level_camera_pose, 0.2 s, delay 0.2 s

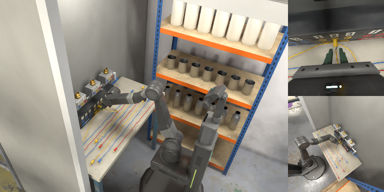R -256 1390 1444, -43 87 23, 48 0 88, 21. Base. Camera 2256, 3 66 75, 100 -4 0
R436848611457587523548500588021 B500500500

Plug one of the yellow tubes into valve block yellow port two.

R436848611456586524548500588021
